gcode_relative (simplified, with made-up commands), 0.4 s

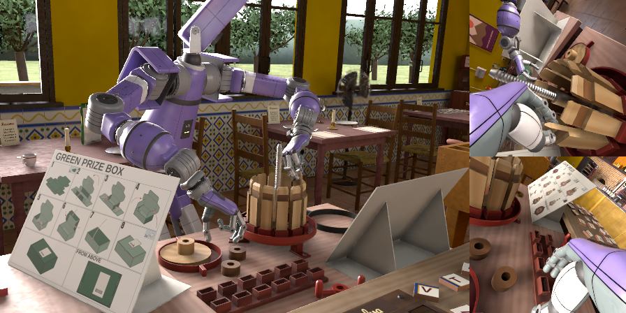R 501 -384 135, 0 0 -100, 77 64 0, 55, tips 15 12 124, 24 81 125, 6 82 126, -10 40 66. L 492 42 212, 39 -12 -91, 16 99 -7, 2, tips 13 -38 124, 27 -53 124, 7 -56 126, -10 -36 60. Base. Camera 1192 -1328 616, -56 80 -22, 82 58 3

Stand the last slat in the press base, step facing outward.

T1 G91 G1 X0.0 Y0.0 Z0.0 A0.0 B0.0 C0.0 S55.0
T2 G91 G1 X0.3 Y0.0 Z-8.5 A0.1 B-0.2 C0.0 S0.0
